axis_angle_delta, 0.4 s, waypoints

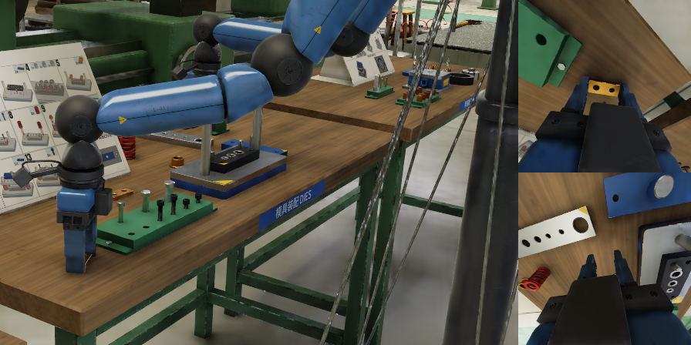R 567 -183 74, 2 0 -100, -99 17 -2, 35. L 484 481 12, 0 0 -100, -29 96 0, 56. Base. Camera -127 1456 529, 30 -90 -30, -94 -33 7

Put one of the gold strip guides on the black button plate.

right position: -0.1 0.0 0.0; rotation: 0.17 0.61 0.77 0.7
left position: 0.2 -0.5 2.5; rotation: 0.92 0.11 0.38 0.1; gripper: 4.6
base: 0.0 0.0 0.0
